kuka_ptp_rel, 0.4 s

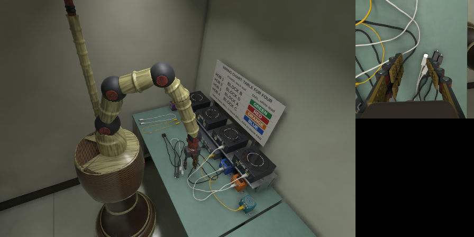R joints 16 17 42 100 -4 20 78, 486 -135 132, 0 -3 -100, -100 0 0, 50. Torso joints 377. Base. Camera 124 -779 1164, 27 71 -65, 95 -30 7

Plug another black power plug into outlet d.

PTP_REL {A1 -1.61, A2 -0.83, A3 5.76, A4 3.91, A5 -1.02, A6 -8.69, A7 17.35}
